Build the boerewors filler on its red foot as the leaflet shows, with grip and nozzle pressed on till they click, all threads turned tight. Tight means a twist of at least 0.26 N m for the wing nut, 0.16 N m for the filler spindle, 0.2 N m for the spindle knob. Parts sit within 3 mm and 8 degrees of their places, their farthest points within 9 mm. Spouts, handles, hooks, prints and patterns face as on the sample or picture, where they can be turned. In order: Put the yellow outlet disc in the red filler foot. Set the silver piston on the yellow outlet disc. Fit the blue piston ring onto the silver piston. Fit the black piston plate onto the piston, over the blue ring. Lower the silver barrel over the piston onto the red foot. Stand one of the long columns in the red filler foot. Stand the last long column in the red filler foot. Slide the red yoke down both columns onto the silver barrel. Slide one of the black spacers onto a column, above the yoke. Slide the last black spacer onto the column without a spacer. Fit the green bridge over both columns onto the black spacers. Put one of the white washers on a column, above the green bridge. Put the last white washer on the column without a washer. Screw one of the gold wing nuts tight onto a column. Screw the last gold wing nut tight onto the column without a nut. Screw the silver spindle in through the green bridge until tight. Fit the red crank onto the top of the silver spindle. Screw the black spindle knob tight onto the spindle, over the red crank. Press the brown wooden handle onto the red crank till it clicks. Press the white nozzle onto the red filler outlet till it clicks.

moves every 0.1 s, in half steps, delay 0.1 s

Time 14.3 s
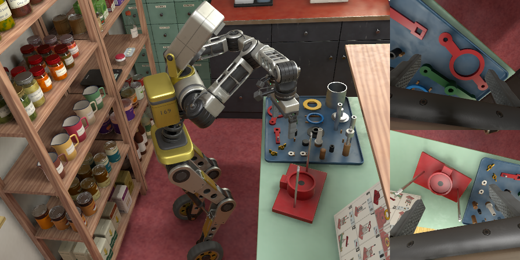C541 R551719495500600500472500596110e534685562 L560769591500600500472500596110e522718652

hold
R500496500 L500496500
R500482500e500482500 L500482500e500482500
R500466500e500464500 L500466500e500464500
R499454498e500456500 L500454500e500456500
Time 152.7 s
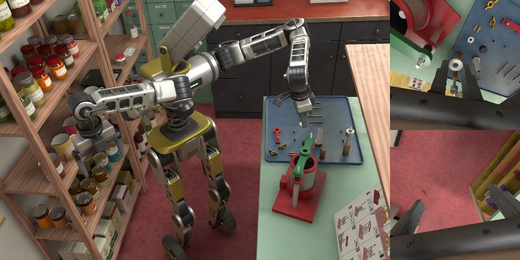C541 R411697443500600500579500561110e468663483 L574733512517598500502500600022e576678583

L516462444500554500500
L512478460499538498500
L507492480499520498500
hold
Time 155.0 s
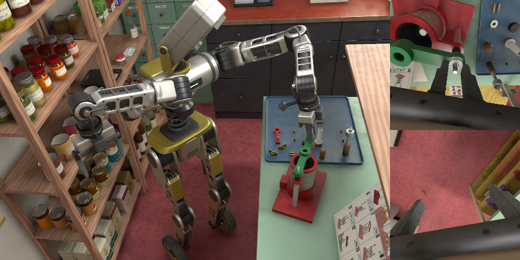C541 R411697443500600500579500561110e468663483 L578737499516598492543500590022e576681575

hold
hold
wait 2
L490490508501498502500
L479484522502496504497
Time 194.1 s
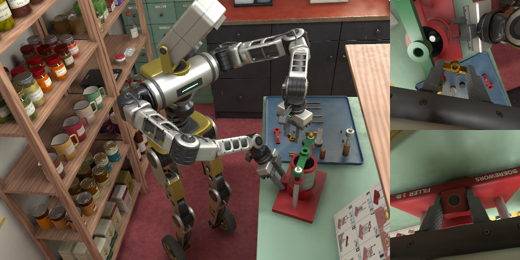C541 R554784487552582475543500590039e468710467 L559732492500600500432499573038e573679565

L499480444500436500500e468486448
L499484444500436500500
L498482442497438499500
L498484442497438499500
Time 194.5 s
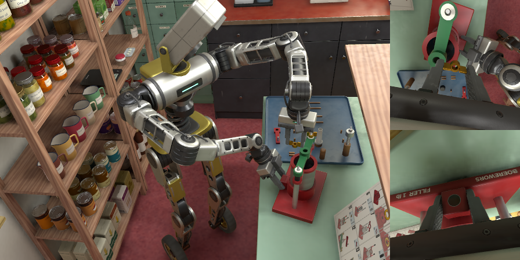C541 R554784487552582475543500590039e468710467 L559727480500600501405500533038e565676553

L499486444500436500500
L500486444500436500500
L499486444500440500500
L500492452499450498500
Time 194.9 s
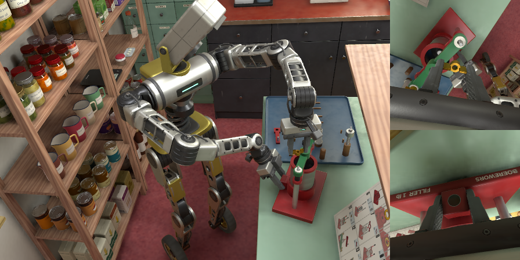C541 R554784487552582475543500590039e468710467 L558724467499600500401499485038e556676540

L501500465499462498500
L501500482500478500500
hold
hold
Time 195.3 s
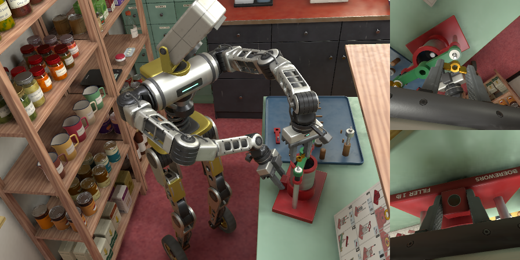C541 R554784487552582475543500590039e468710467 L558723461500600500408500462038e546679531

hold
L500516500497500499500
L500530500
L500532500
L499530498
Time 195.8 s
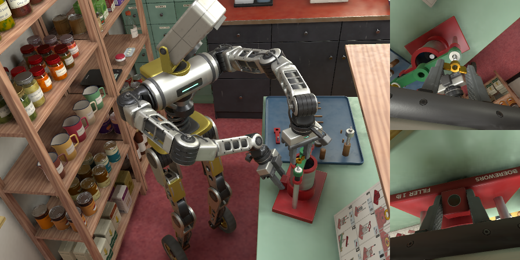C541 R554784487552582475543500590039e468710467 L558726461500600499408500462038e548680532

L500524500
L500518500
L500516500
L500516500500508500500
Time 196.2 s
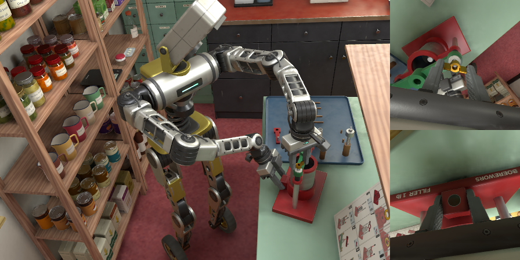C541 R554784487552582475543500590039e468710467 L558732461500600499408500462038e550682533

L500510500500546500500
L502504499500588500500
L502504499500606500500
L502504499500610500500
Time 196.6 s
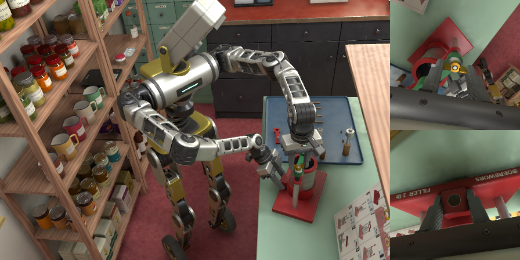C541 R554784487552582475543500590039e468710467 L558733461500600499400500495038e551683533

L500504500500610500500
L500504500500610500500
L500504500500610500500
L500504500500602500500e499500498
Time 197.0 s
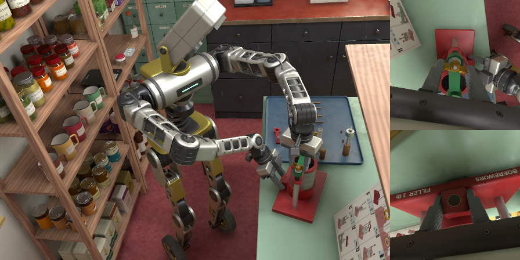C541 R554784487552582475543500590039e468710467 L558733461499600500428500570038e551684533

L500504500500564500500
L500504500500524500500
hold
hold
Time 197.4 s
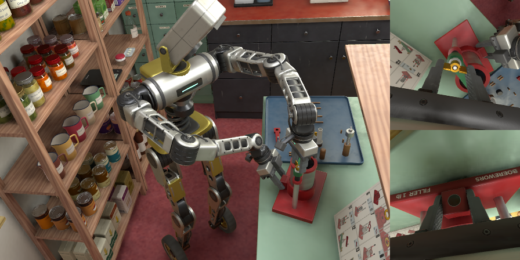C541 R554784487552582475543500590039e468710467 L558734461499600500470500595038e551684533

L500502500500500500510
L500502500500494500506
L500500500500456500500
L500498500500418500500
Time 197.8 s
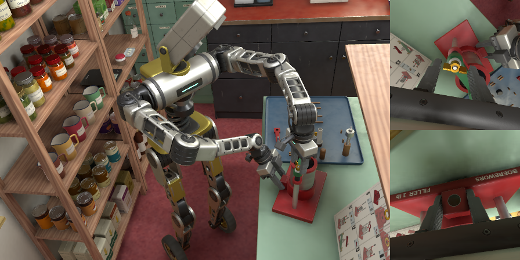C541 R554784487552582475543500590039e468710467 L558734461499600500468500595044e551684533

L500498500500400500500
L500500500500396500500
L500500500500396500500
L500500500500398500500
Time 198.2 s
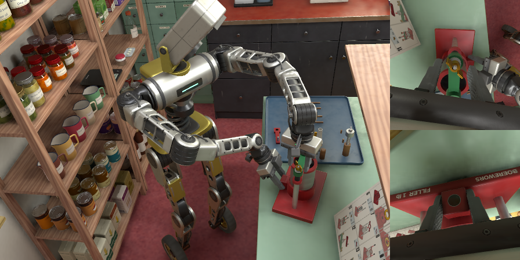C541 R554784487552582475543500590039e468710467 L558734461499600500415500552044e551684533

L500500500500398500500
L502498499499404498500
L510494502498440490500
L514492507498478484500
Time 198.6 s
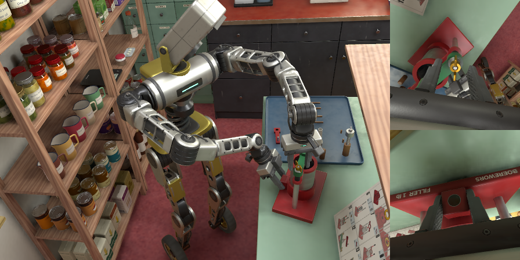C541 R554784487552582475543500590039e468710467 L558733461500600499402500479044e551683533

L512492523499488481500e516466528
L506496541499482481500
L512498538498478490500
L524500527499480498500
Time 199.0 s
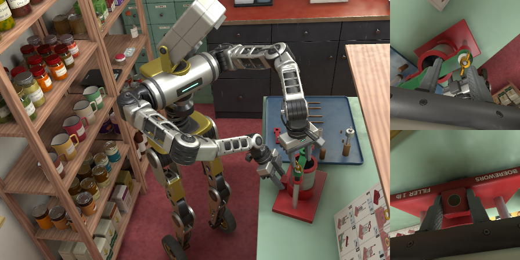C541 R554784487552582475543500590039e468710467 L560732466514599499408513463044e554676539

L535500505501480502500
L536500487501478502500
L527502471500478500500
L514502462500480500500
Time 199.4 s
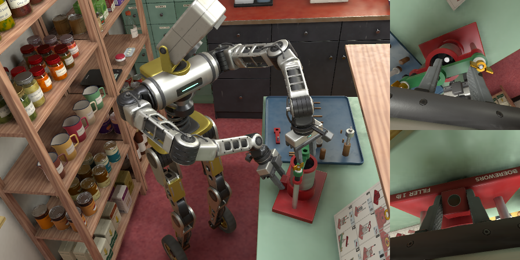C541 R554784487552582475543500590039e468710467 L566732468514599501415512449044e555677539

L494502464500480500500
L476500473500480500500
L463500489498480501500
L456502508499478503500
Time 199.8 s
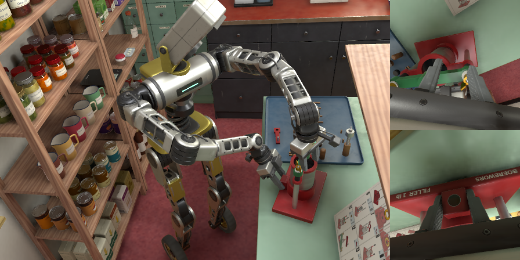C541 R554784487552582475543500590039e468710467 L566732461514599503424512436043e547682530

L459502526499478503500
L466500538499480503500
L483500544501480502500
L503500540501480502500
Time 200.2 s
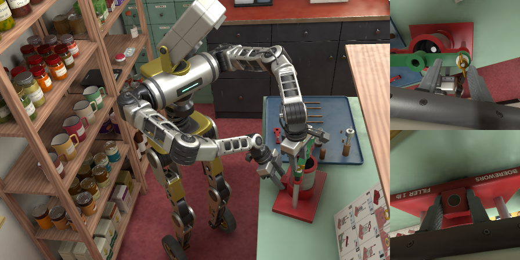C541 R554784487552582475543500590039e468710467 L558733465512599504436511424044e551677535

L522500526501480502500
L537500511501478502500
L541500494500478500500
L536502478500480500500
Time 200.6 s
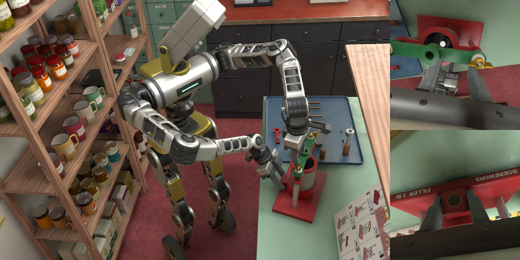C541 R554784487552582475543500590039e468710467 L561732471510599506448510415044e555676540

L521502467498480501500
L501502465498480501500
L477500471500478500500
L461500479500478500500
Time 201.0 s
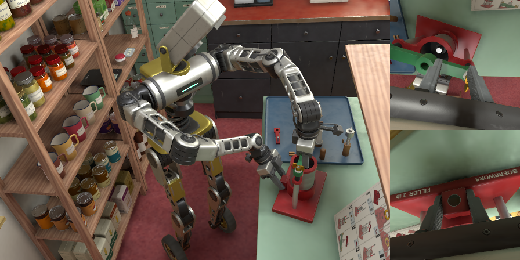C541 R554784487552582475543500590039e468710467 L566733466508599507460509409043e550681533

L453502496498480501500
L451500512498480501500
L459500526499480503500
L475500534499480503500
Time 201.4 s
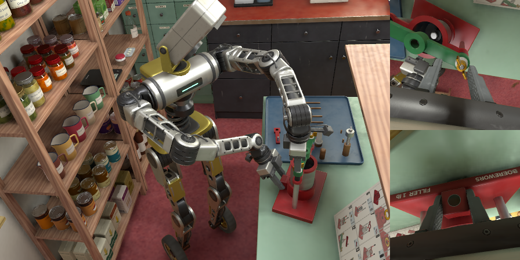C541 R554784487552582475543500590039e468710467 L558733464507599507476509403044e548679532

L500500537501480502500
L518500532501480502500e520484526
L534500518501478502500
L543500504501478502500
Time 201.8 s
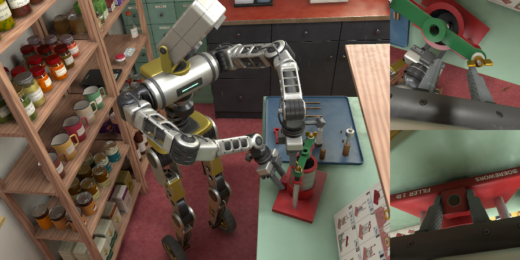C541 R554784487552582475543500590039e468710467 L555733471504600508493508401044e554675539

L540500486501478502500
L526502474500480500500
L503502466500480500500
L485502463498480501500
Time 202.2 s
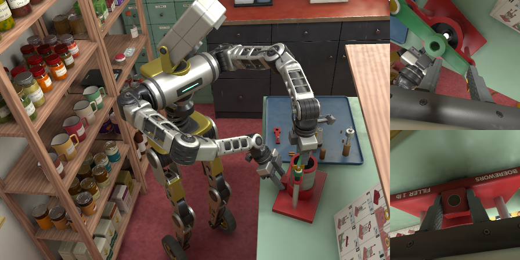C541 R554784487552582475543500590039e468710467 L562733469501600508509508401043e552678536

L464500470498480501500
L451500481498480501500
L449500497498480501500
L456500514500480500500
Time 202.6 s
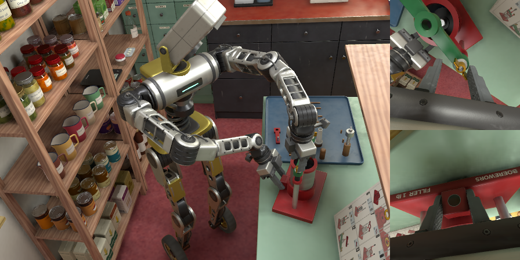C541 R554784487552582475543500590039e468710467 L556733463499600508525508403044e546680530

L477500527501478502500
L495500535499478503500
L515500535499480503500
L531500528501480502500
